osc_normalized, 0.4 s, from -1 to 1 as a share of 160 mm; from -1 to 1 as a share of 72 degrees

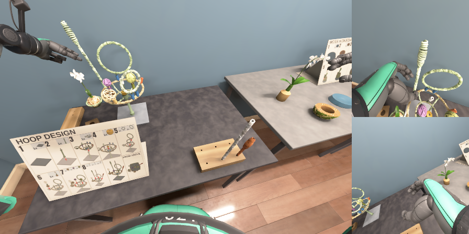R 408 -379 486, 29 79 -54, 94 -34 0, 53, tips 15 13 124, 24 81 125, 7 81 125, -10 40 66, -21 39 59. L 648 465 402, 50 -52 -69, -67 -74 7, 38, tips 15 -21 125, 24 -73 125, 6 -74 125, -10 -40 66, -21 -39 59. Base. Head 3 45. Camera 109 5 638, 66 3 -75, 4 -100 0

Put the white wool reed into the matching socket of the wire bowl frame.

[0.000, 0.000, 0.000, 0.000, 0.000, 0.000, -0.11, 0.000, 0.000, 0.000, 0.000, 0.000, 0.000, 0.000, 0.000, 0.000, 0.000, 0.000, 0.000, 0.000, 0.000, 0.000, -0.260, -0.520, 0.141, 0.005, -0.004, -0.059, 0.21, 0.000, 0.000, 0.000, 0.000, 0.000, 0.000, 0.000, 0.000, 0.000, 0.000, 0.000, 0.000, 0.000, 0.000, 0.000, 0.000, 0.000, 0.000, 0.000, 0.000]
